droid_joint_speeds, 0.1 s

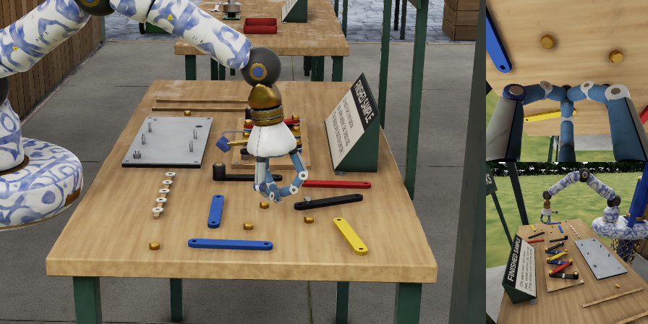R joints 1 48 9 73 -7 52 -64, 665 44 915, 14 2 -99, 30 95 6, 3, tips 0 -10 132, 8 5 132, -8 5 131. Torso joints 537. Base. Camera 1043 -1329 1491, -29 90 -34, 95 31 0

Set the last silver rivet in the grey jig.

[-0.36, -0.33, -0.02, 0.53, -0.04, -0.17, 0.42, 1.00, 0.000, 0.000, 0.000, 0.000, 0.000, 0.000, 0.000, 0.000, 0.000, 0.000, 0.000, 0.000, 0.00]
